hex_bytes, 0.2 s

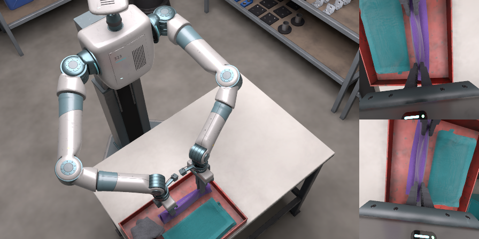R -130 1631 638, 16 99 -5, 60 -14 -79, 11. L 5 1631 739, 1 99 -17, -62 14 77, 10. Base. Camera 1690, -5 82 57, 100 6 0

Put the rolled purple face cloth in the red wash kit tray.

7FE78B8206687EE7EBEE77FE86682B98E7F380DEE5800800800
